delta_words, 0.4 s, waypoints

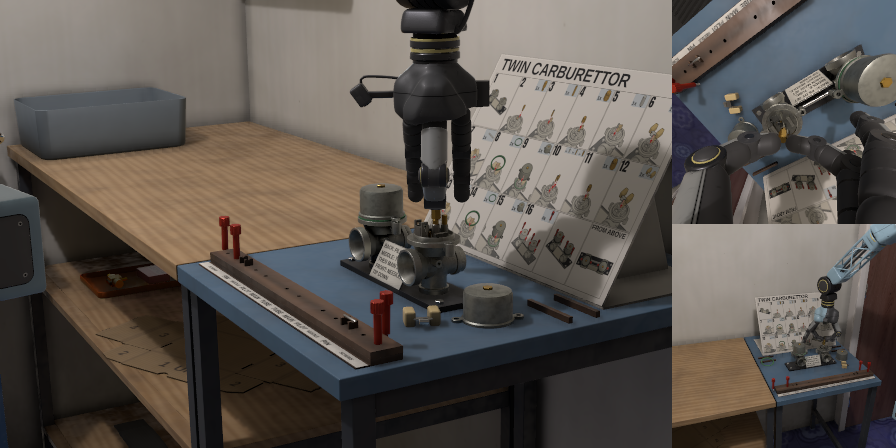R 116 312 1350, 0 100 0, 12 0 99, 5, tips 0 -16 158, 30 95 176, 0 12 160, -30 95 176. Base. Camera 1232, -1 24 97, 100 3 0

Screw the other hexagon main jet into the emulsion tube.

R down 5 close 5t500506497i500500500m500489494r500500500 B500500500
